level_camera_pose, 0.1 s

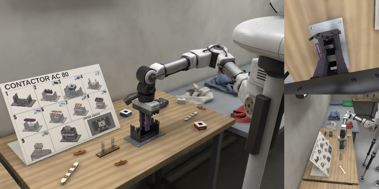R 23 556 1036, -1 100 -1, -69 0 72, 20. Base. Camera 1465, 1 37 93, 100 -2 0
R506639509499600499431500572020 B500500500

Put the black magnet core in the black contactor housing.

R506640509499600499431500572014
